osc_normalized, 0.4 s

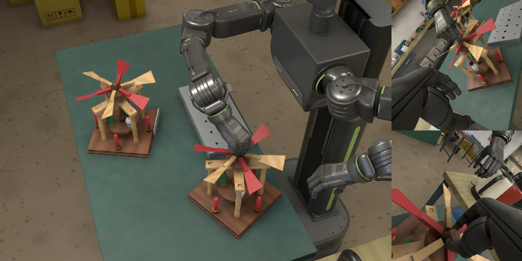R 378 214 229, -5 1 -100, -48 88 3, 5, tips 13 27 104, 13 52 105, 5 38 53, -9 36 47, -18 35 43. L 236 423 262, 0 0 -100, -82 58 0, 36, tips 12 -15 104, 18 -63 105, 3 -64 105, -10 -64 102, -23 -66 92. Base. Camera 739 935 1233, -21 -62 -75, -94 33 -1

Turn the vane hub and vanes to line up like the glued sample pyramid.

[0.003, -0.003, 0.008, 0.028, -0.001, -0.040, 1.00, 0.006, -0.001, 0.003, 0.000, 0.000, 0.000, 0.000, 0.000, 0.000, 0.000, 0.000, 0.000, 0.000, 0.000, 0.000, 0.000, 0.000, 0.000, 0.000, 0.000, 0.000, 0.11, 0.000, 0.000, 0.000, 0.000, 0.000, 0.000, 0.000, 0.000, 0.000, 0.000, 0.000, 0.000, 0.000, 0.000, 0.000, 0.000, 0.000, 0.000]
